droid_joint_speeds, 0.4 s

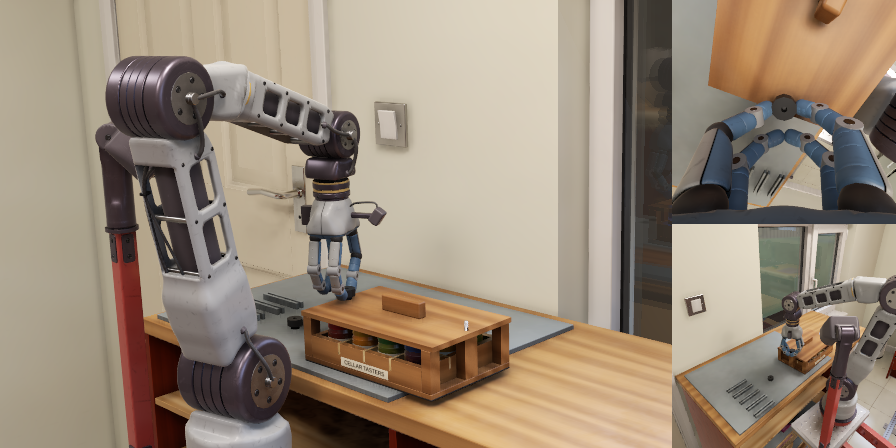R joints -19 -20 131 0 69 168, 564 84 109, 0 0 -100, -86 -52 0, 21, tips 18 -18 147, 18 19 147, -18 7 143, -18 -7 143. Torso joints 246. Base. Camera -418 -1314 601, 56 80 -22, 81 -58 -5

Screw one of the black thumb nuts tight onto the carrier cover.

[0.00, -0.02, 0.01, 0.00, 0.00, -0.27, 0.81, 0.000, -0.019, 0.005, 0.000, 0.022, 0.006, 0.000, 0.009, 0.000, 0.000, -0.007, 0.001, 0.000, 0.000, 0.000, 0.000]
